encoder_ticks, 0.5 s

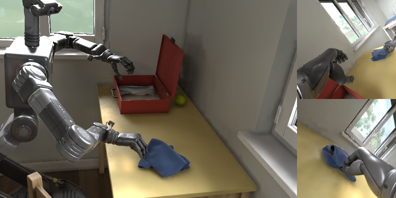R joints 60 55 -100 119 -25 -89 112, 493 -277 38, 60 -23 -77, 72 -27 64, 0, tips 15 38 125, 22 49 125, 4 50 126, -12 47 122, -28 48 110. L joints 76 74 -76 129 57 -12 27, 458 135 252, 44 -50 -74, -49 56 -67, 60, tips 15 -9 124, 21 -84 125, 4 -84 125, -13 -84 121, -28 -86 110. Torso joints 246. Base. Camera 225 -1330 818, 22 88 -43, 97 -21 8
2733,2671,910,3398,1767,1038,3322,0,15,38,125,22,49,125,4,50,126,-12,47,122,-28,48,110,2909,2894,1180,3514,2695,1914,2353,60,15,-9,124,21,-84,125,4,-84,125,-13,-84,121,-28,-86,110,246,0,0,2048

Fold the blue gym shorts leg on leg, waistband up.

2769,2702,934,3436,1821,1075,3276,0,18,68,113,19,33,118,5,42,122,-12,47,122,-28,48,110,2909,2894,1180,3514,2695,1914,2352,61,15,-9,124,21,-84,125,4,-84,125,-13,-85,121,-28,-86,110,246,0,0,2048
